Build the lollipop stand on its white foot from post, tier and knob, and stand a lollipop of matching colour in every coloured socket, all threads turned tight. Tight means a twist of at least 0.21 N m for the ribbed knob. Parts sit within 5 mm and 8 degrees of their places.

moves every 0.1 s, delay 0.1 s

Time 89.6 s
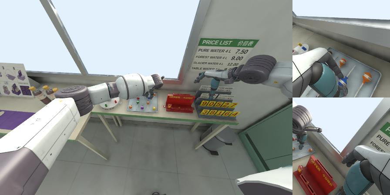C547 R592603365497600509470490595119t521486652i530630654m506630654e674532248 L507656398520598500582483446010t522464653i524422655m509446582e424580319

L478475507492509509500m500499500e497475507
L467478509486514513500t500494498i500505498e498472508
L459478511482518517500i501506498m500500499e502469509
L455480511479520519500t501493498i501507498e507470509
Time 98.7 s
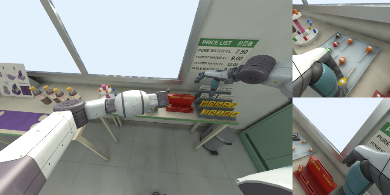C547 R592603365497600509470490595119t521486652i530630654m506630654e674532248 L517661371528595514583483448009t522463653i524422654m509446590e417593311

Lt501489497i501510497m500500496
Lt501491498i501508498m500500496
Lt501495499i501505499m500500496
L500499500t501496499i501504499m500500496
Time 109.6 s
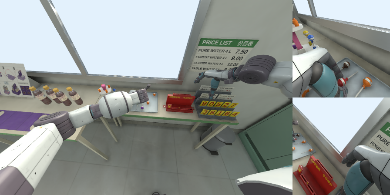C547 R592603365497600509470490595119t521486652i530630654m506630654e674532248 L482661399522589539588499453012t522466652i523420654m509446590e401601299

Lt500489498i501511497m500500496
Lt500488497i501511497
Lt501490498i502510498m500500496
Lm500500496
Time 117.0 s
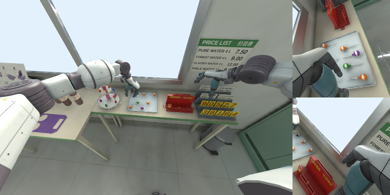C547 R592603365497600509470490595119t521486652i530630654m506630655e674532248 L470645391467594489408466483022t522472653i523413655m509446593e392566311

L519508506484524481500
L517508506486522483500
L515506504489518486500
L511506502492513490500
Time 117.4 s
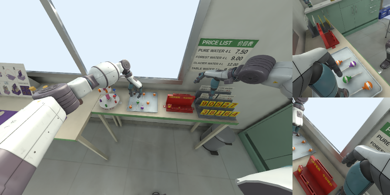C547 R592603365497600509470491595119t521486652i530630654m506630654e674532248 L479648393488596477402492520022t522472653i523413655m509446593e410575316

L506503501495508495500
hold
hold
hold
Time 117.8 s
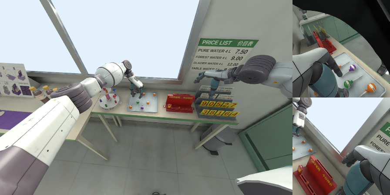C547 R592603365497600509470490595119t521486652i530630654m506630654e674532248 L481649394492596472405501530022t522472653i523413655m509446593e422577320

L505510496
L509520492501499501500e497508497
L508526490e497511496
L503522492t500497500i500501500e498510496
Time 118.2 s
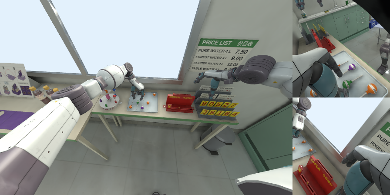C547 R592603365497600509470491595119t521486652i530630654m506630655e674532248 L483654391491596473404499529022t522472653i523413655m509446593e423579319

L500519494t500498500i499500500e500509496
L499514496t500495499i500504500m500500499
L499507498t499499500i500501500m500499500
hold
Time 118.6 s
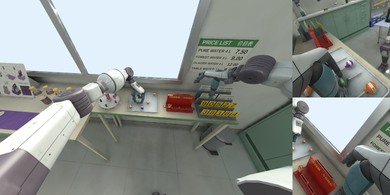C547 R592603365497600509470490595119t521486652i530630654m506630654e674532248 L483661389491596473404499529017t522468653i522414655m509446592e422583318

Lt500496499i501503499m500500499
L500501500t500492499i501507499m500501496
Lt501490498i501510498
Lt501491498i501508498m500500496
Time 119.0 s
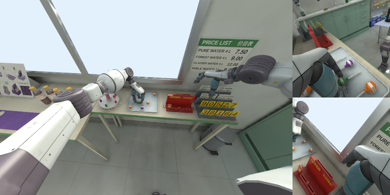C547 R592603365497600509470490595119t521486652i530630654m506630654e674532248 L483661389491596473404499529010t522463653i523419654m509446590e422583318

Li501506499m500500496
Lt500498500i500502500m500500496
Lt500499500i500501500m500500496
Lm500500496
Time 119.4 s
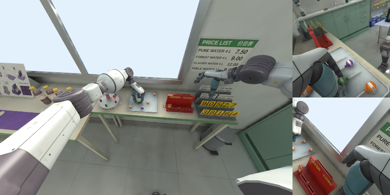C547 R592603365497600509470490595119t521486652i530630654m506630654e674532248 L483661389491596473404499529009t522462652i523419654m509446585e422583318

Lt500497500i500503500m500499497
hold
L500499500
L500493500
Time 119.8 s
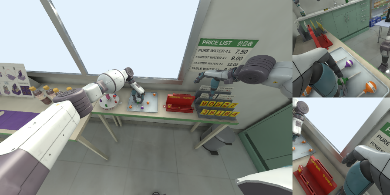C547 R592603365497600509470490595119t521486652i530630654m506630654e674532248 L483661389491596473404499529010t522463653i523419654m509445581e422583318

L499485500t500497499
L496479498503500500500t500495499i501505499
L491478494506499500500
L481479488511499499500
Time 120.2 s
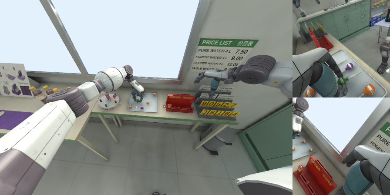C547 R592603365497600509470490595119t521486652i530630654m506630654e674532248 L482655389491597476404498529009t522462653i523419655m509445581e418581317

L473481484516498499500e430492472
L465483479521498498500t500494499i501507499m500500499e422500459
L461483476525498498500t500493498i501508498m500499498e424516444
L456483474528497498500t500491498i501509498e430530431
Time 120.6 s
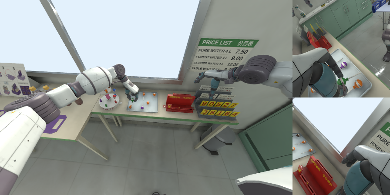C547 R592603365497600509470490595119t521486652i530630654m506630654e674532248 L471647382492600500404492526009t521462653i523420655m509445581e392579306

L453482474530497498500t501490497i501510497e434523425
L450483475531497498500t501489497i501511497m500500499
L447485476533498498500
L445487478534498498500t501491498i501509498
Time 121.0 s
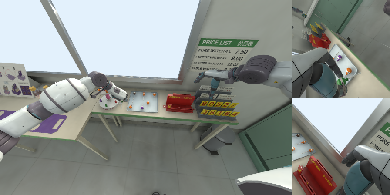C547 R592603365497600509470490595119t521486652i530630654m506630654e674532248 L452640374493590542402485516009t521462653i523420654m509444579e364587276

L444489483534499498500t501490497i501510497
L446491489533500498500
L453494496529500499500
L462497501523500500500
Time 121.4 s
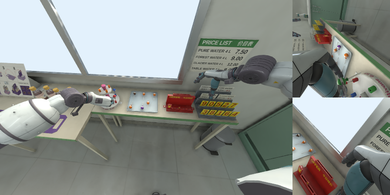C547 R592603365497600509470490595119t521486652i530630654m506630654e674532248 L429634369493561579402482506009t521462653i523420654m509444579e344582243

L474500505516500500500
L483503506511500500500t501492498i501508498
L491502504506500500500t501490498i501510498
L497502501t501494499i501506499
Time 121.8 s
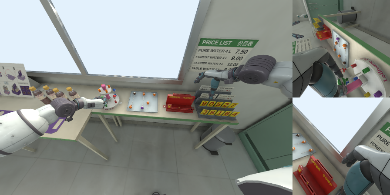C547 R592603365497600509470490595119t521486652i530630654m506630654e674532248 L419632371493543590402481502009t521462653i523420654m509444579e340578230

Lt501496499i501504499
Lm500500501
Lm500501502
hold
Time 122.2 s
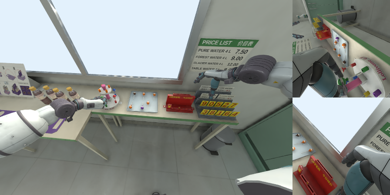C547 R592603365497600509470490595119t521486652i530630654m506630654e674532248 L419632371493542590402481502010t522462653i524420655m509444579e340578230

hold
L501501501499500499500
L501503501
L501505500
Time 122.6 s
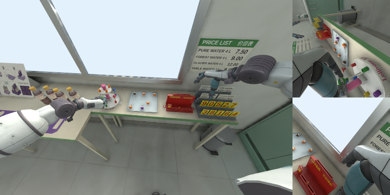C547 R592603365497600509470490595119t521486652i530630654m506630654e674532248 L419633371494543590402482502009t522462653i524420655m509445581e340578230

L500507500
L500506500
L499505500
hold
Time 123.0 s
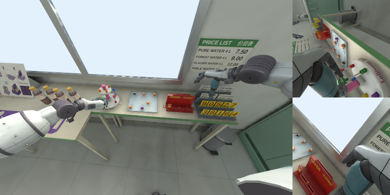C547 R592603365497600509470490595119t521486652i530630654m506630654e674532248 L419635371494543590402482502009t522462653i524420655m509445581e340579230

hold
hold
L500505500e500499502
L500510500
L500512500
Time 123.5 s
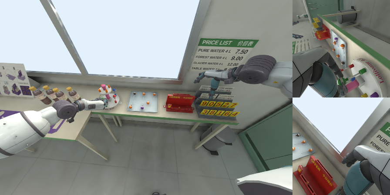C547 R592603365497600509470490595119t521486652i530630654m506630654e674532248 L419636371494543590402482502009t522462653i524420655m509445581e340579230

L500510500t501497499i500503499m500500501
L500506500t500499500i500501500
Lt500501500i500499500m500500499
Lm500500499
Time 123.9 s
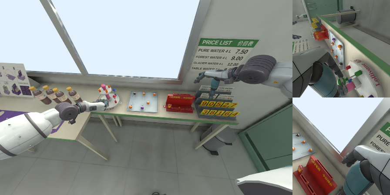C547 R592603365497600509470490595119t521486652i530630654m506630654e674532248 L419640371494543590402482502010t522463653i523419655m509445581e341580231

Lt500501500i500499500
Lt500501500i500499500
Lt500503500i500497500
Lt500506500i499495500m500500504
Lt500506500i499496500m500500507
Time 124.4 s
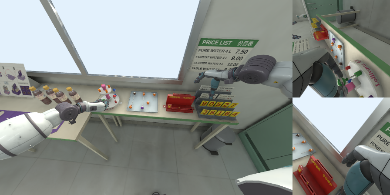C547 R592603365497600509470490595119t521486652i530630654m506630654e674532248 L419640371494543590402482502014t522466653i523416655m509445581e341580231

Lm500500508
L500499499m500500507
L501496493t500501500m500501504
L501494486m499500503
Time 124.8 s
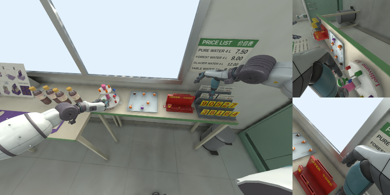C547 R592603365497600509470490595119t521486652i530630654m506630655e674532248 L419640371494543590402482502021t521470653i522413655m509446590e341580231

L501495480500502502500
L500500478501504505500
L498514480501509511500m500500501
L498527484501514517500
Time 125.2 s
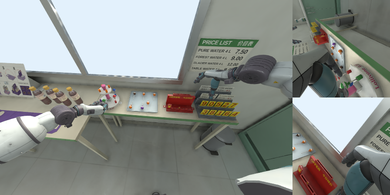C547 R592603365497600509470490595119t521486652i530630654m506630654e674532248 L419639363495542591403477505021t521471653i522413655m508446592e339577226

L503530486501519522500
L511527486500522526500
L520518488500523527500
L528510490500524527500
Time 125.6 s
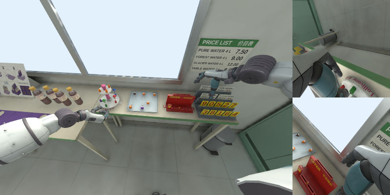C547 R592603365497600509470491595119t521486652i530630654m506630654e674532248 L422651357507541591421447530021t521471653i522413655m508446593e339575228

L535503492500524527500
L539498494500523528500
L543494494501523528500
L545490495501523527500
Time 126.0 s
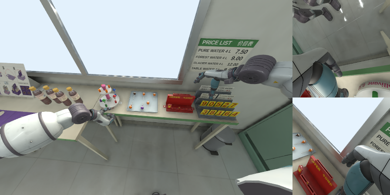C547 R592603365497600509470491595119t521486652i530630654m506630655e674532248 L437652353521545587461422550021t521471653i522413655m508446593e343579239

L546488495500523527500e524506554
L547486496500523528500
L548485498501524528500
L549486500501524527500
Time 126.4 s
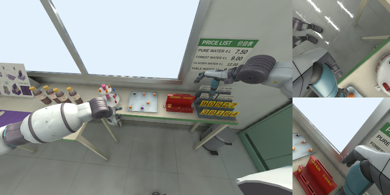C547 R592603365497600509470491595119t521486652i530630654m506630654e674532248 L456648350531554578512416553021t521471653i522413655m508446593e352582260

L548486502502523527500
L547487504502523528500
L544490507501523528500
L540494510501523527500e555482558
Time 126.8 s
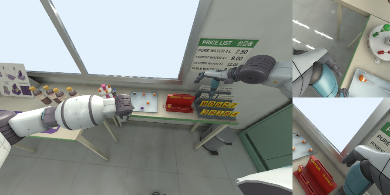C547 R592603365497600509470491595119t521486652i530630654m506630654e674532248 L475643351533565568559429539021t521471653i522413655m508446593e369582286

L535500513501523527500e555464558
L530504515502523527500e557446557
L523509518502522525500e559437551
L517514518501519522500e557442540
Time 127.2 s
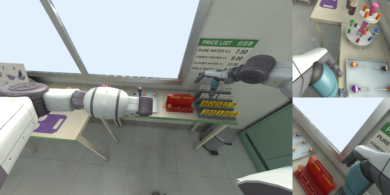C547 R592603365497600509470491595119t521486652i530630654m506630654e674532248 L489645356527575560590458511021t521471653i522413655m508446593e392568310

L509513515500514517500e543463525
L504509511500510511500e526484513
L501506505500505505500
hold
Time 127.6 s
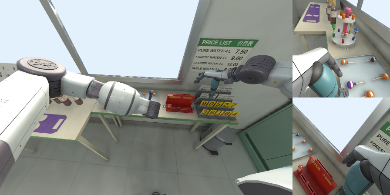C547 R592603365497600509470491595119t521486652i530630654m506630655e674532248 L491650361521580556598479493021t521471653i522413655m508446593e409551322

L500499500500500500500
hold
hold
hold
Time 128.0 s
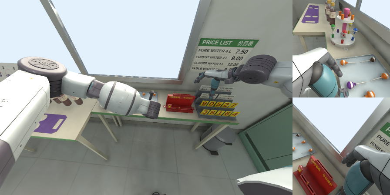C547 R592602365497600509470490595119t521486652i530630654m506630654e674532248 L492650361521580556598480493021t521471653i522413655m508446593e410551322

L501500500
hold
hold
hold
L500509508
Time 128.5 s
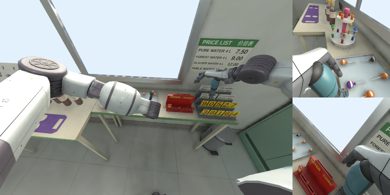C547 R592602365497600509470490595119t521486652i530630654m506630654e674532248 L492650361521580556598479493021t521471653i522413655m508446593e411551322

L500517515499500500500
L501522518
L501520518t500499500i500501500
L500517515
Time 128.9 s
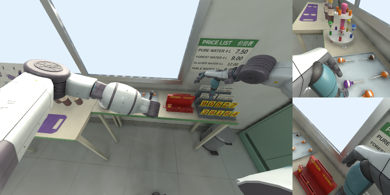C547 R592603365497600509470490595119t521486652i530630654m506630654e674532248 L492656366521581555598479493021t521471653i522413655m508446593e412554322

L500512510t500496499i500505499m500500499
L500506505t500498500i500503500m500500501
Lt500498500i500502500m500499500
Lt501494499i501505499m500500497
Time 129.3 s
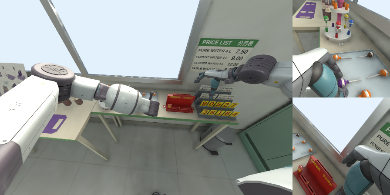C547 R592602365497600509470490595119t521486652i530630654m506630654e674532248 L492661371521581555598479493016t521468652i523416654m508446592e414557323

Li501505499m500501496
Lt501492498i501508498m500500496
Lt500495499i500505499m500500496
Lt500495499i500505499m500500496
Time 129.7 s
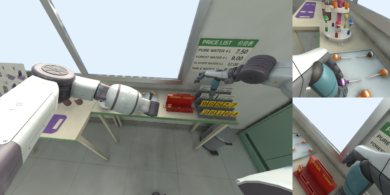C547 R592603365497600509470490595119t521486652i530630654m506630654e674532248 L492661371521581555598479493009t522463652i524421653m508446589e414557322

Lt500494499m500500496
Li501505499m500500496
Lt500493499i501506499m500500496
Li501507499m500500496
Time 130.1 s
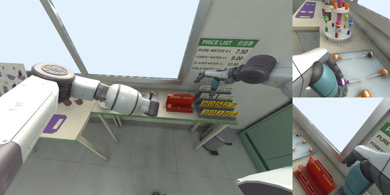C547 R592602365497600509470490595119t521486652i530630654m506630654e674532248 L492661371521581555598479493008t522462652i523421654m509446583e414557323

Li501508498m500499497
Lt501492499i501509498
Lt501491498m500499499
L500496500i501509498
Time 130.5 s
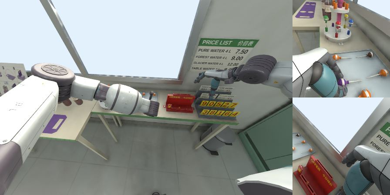C547 R592602365497600509470490595119t521486652i530630654m506630654e674532248 L492661371521581555598479493008t522462652i524422654m509445579e414557323

L500489500
L498481500499498499500
L494477498498496498500
L484475496495490495500
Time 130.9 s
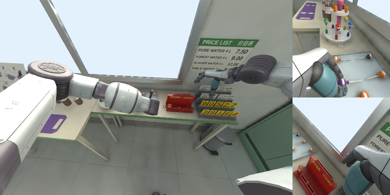C547 R592603365497600509470490595119t521486652i530630654m506630654e674532248 L492657371521581555598479494008t522462652i523422654m509445579e413555322

L471475495492483490500
L461473494489478486500
L454471494488474484500
L451468494487472483500
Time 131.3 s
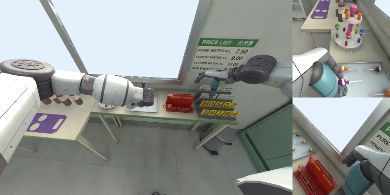C547 R592603365497600509470490595119t521486652i530630654m506630654e674532248 L482646369520584551593467517008t522462652i523422654m509445579e399550317

L450468493486472482500
L450468493485472481500
L450469492486472481500e450493460
L449470493486472481500e453494458
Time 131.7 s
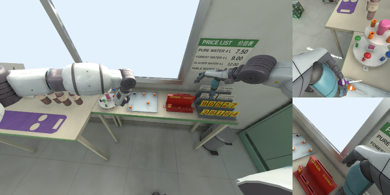C547 R592603365497600509470490595119t521486652i530630654m506630655e674532248 L462633365523587544568454557008t522462652i523422654m509445579e377548304

L447470495487472480500e455496455
L446473498488472479500e459500455
L446475503490472479500e463502455
L446481507491472479500e469505458
